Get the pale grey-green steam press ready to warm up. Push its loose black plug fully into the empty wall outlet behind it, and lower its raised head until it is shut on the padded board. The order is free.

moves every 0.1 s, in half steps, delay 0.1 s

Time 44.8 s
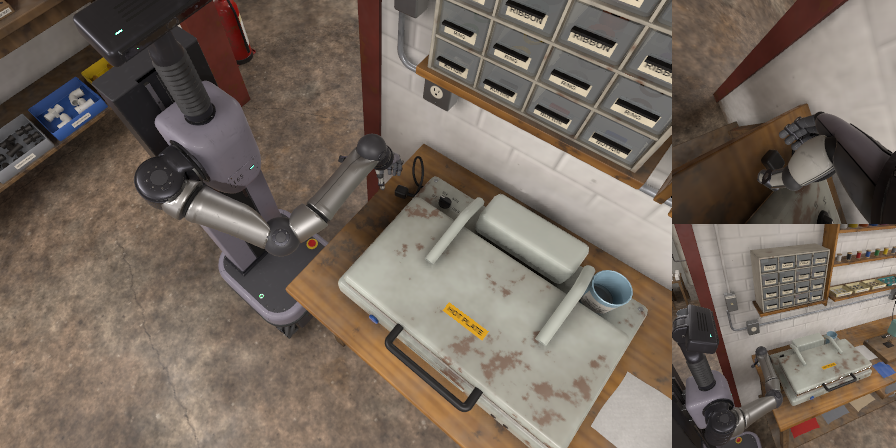C561 R514744413505596473545522587050t512508604i517571605m503571605r490571602e449709356

R530538496t500500501i500499500m500498500
R528532493t500499500
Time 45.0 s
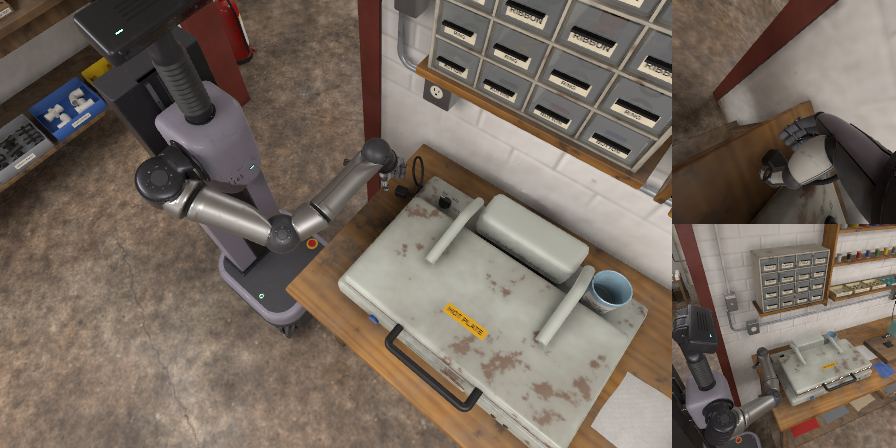C561 R516749413505596473545522587044t513511604i517568605m503569605r490569602e450710358

R525528489t500498500m500499500r500499500
R523524489m500499500
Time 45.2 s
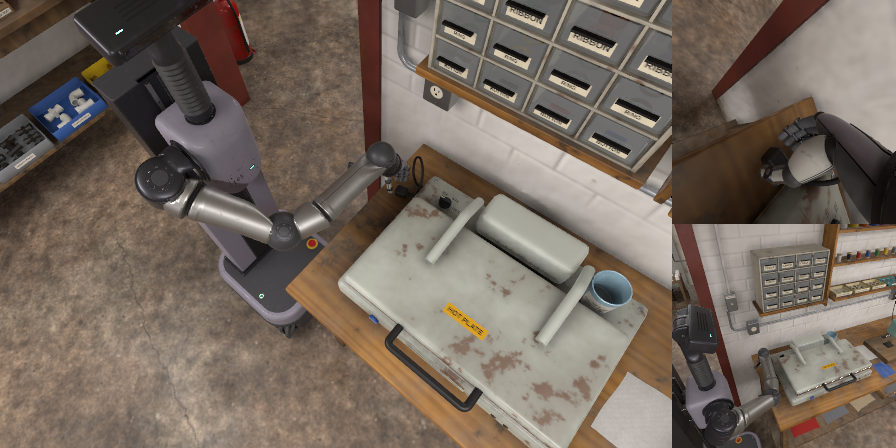C561 R520752413505596473545522587042t513512605i517567605m503568605r490569602e450710359

R520520489
R512512492
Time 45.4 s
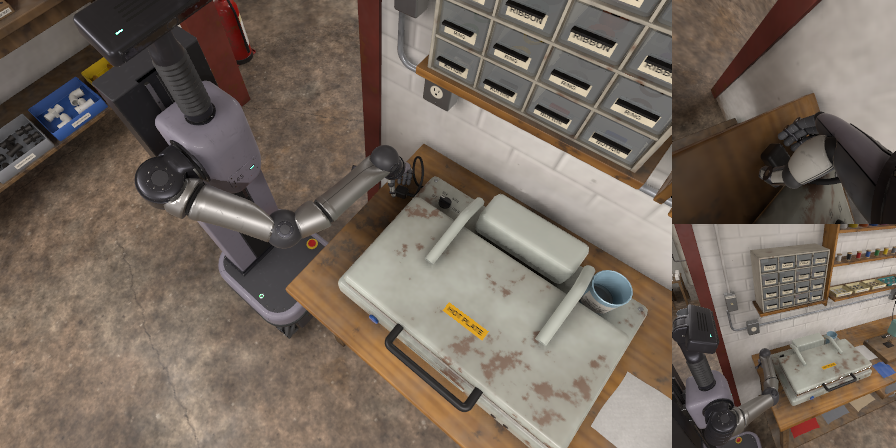C561 R522755412505596473545522587043t513512604i517567605m503568605r490568602e450710361

hold
hold
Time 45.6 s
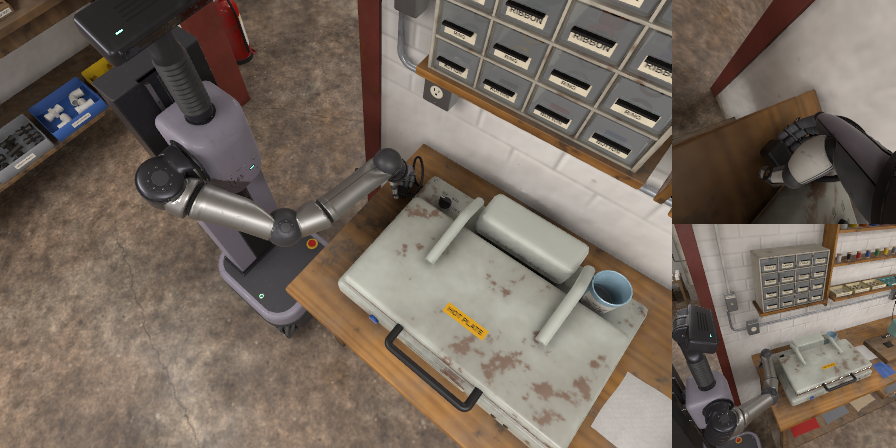C561 R523756411505596473545522587043t513512604i517567605m503567605r490568602e451710362

R500500500t500504500i500496500m500496500r500496500
Rt500505500m500495500r500495500
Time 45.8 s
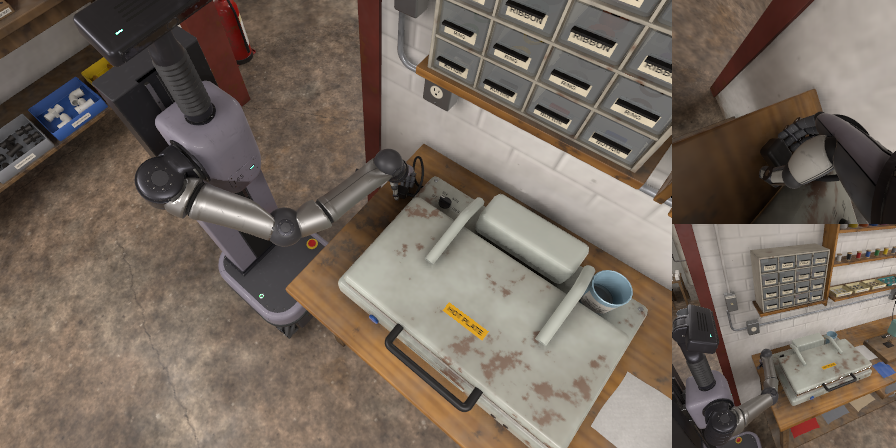C561 R523756411505596473545522587042t513512604i517567605m503567605r490568602e451710362

Ri500495500m500495500r500495500
Rt500504500i500496500m500495500r500495500
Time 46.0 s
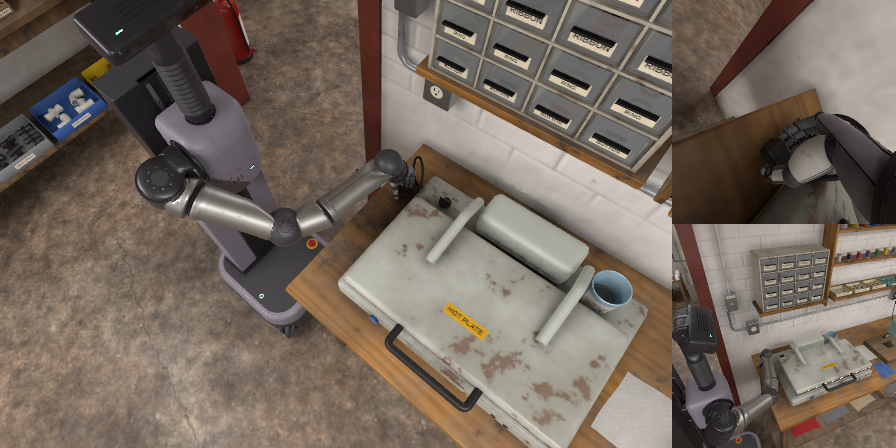C561 R524757411505596473545522587036t513515605i517564605m503564605r490564602e451710362

Rt500504500i500496500m500495500r500495500
Rt500504500i500496500m500495500r500495500
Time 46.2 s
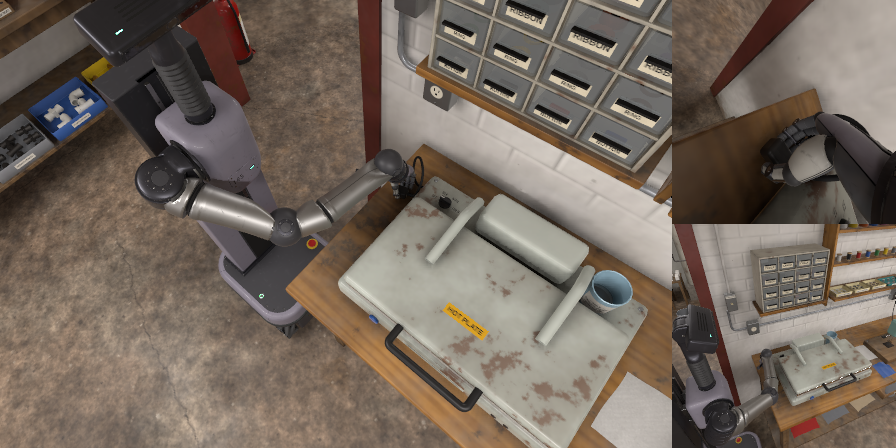C561 R524757411505596473545522587032t513517605i517562605m503561605r490561602e451710362

Rt500504500i500496500m500495500r500495500
Rt500504499i500499500m500499499r500496500
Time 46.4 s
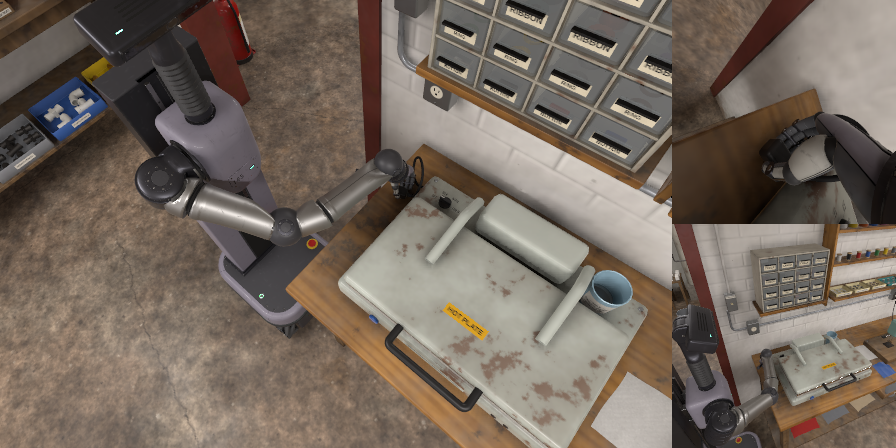C561 R524757411505596473545522587029t513518605i517560605m503559605r490559602e451710362

Rt501516495i500493498m500496498
Rt502527490i500487496m500493497r500496499
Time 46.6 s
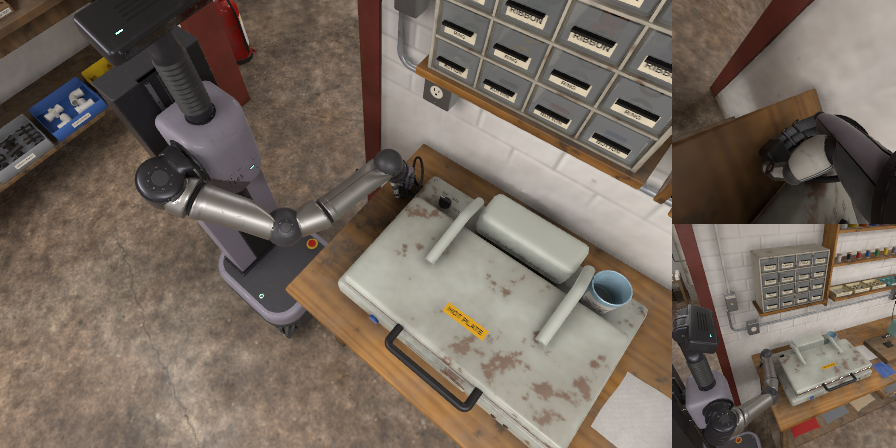C561 R524757411505596473545522587028t513518605i517560605m503558606r490557602e451710362

Rt502530489i500484495m500491497r500495498
Ri500483495m501490497r500494498
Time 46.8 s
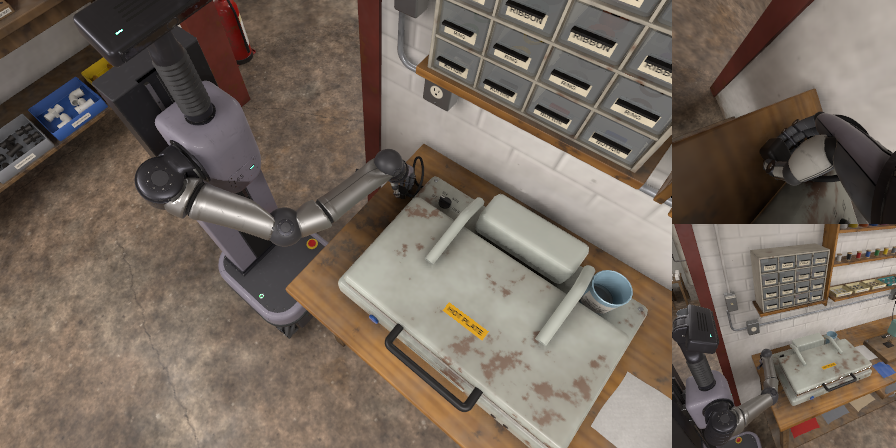C561 R524757411505596473545522587025t514521604i517559605m503558605r490557603e451710362

hold
hold
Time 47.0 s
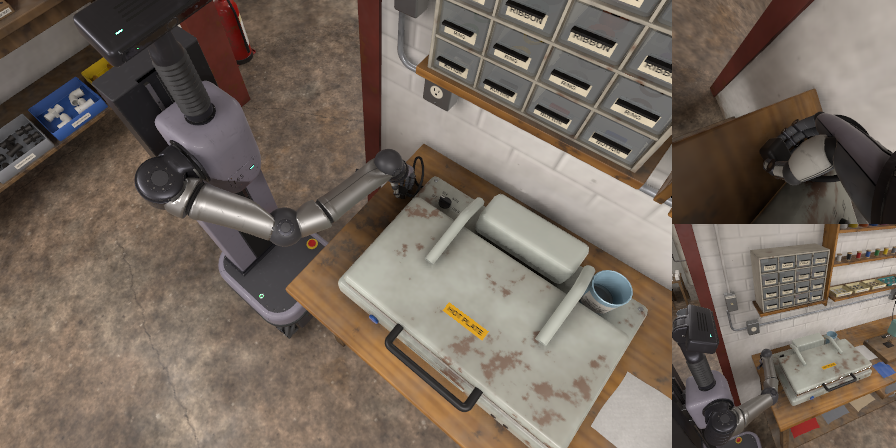C561 R524756411505596473545522587025t514521604i518559605m503558605r489556602e451710362

Rm500491497
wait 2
R496482500498494499500
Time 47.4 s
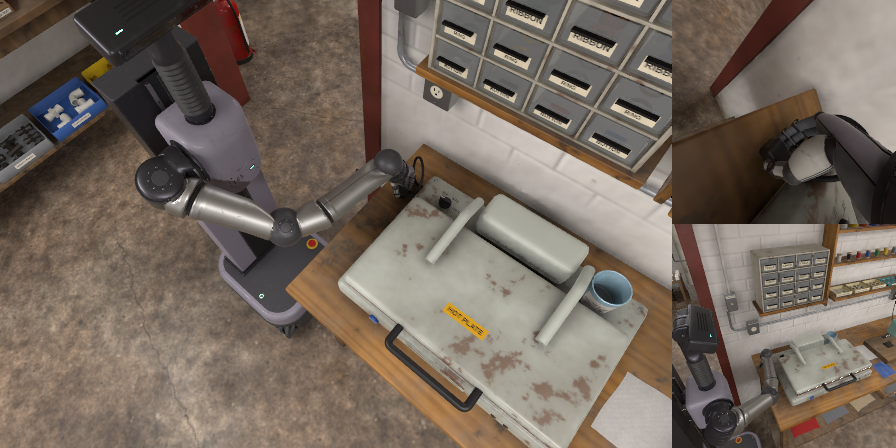C561 R524756411505596473545522587025t514521604i518559605m503558605r489556602e451710362

R493462501496484498500
R489440499494470495500
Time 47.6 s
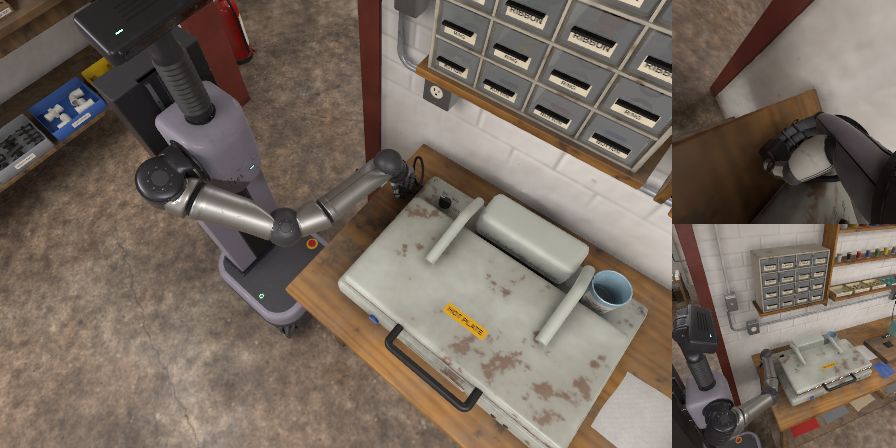C561 R524756411505596473545522587025t514521604i518559605m503558605r489556602e451710362

R487432500490458493500
R488436503489444491500
